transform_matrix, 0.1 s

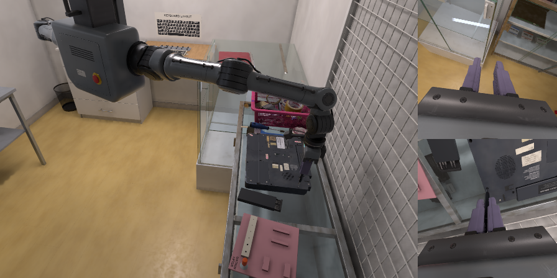R 136 -849 1083, 0 0 -100, 96 29 0, 9. L 477 259 1164, 43 -61 -67, -82 -57 0, 26. Base. Camera -663 -917 1758, 68 42 -60, 53 -84 2
right matrix: -0.295 0.956 -0.001 0.136 0.956 0.295 0.002 -0.849 0.002 0.000 -1.000 1.083; gripper: 0.009
left matrix: 0.381 -0.820 0.427 0.477 -0.548 -0.572 -0.610 0.259 0.745 -0.001 -0.667 1.164; gripper: 0.026
base: 0.000 0.000 0.000

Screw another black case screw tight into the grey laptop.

right matrix: -0.608 0.794 -0.002 0.137 0.794 0.608 0.002 -0.848 0.002 0.000 -1.000 1.082; gripper: 0.000
left matrix: 0.381 -0.820 0.427 0.477 -0.548 -0.572 -0.611 0.259 0.745 -0.001 -0.667 1.164
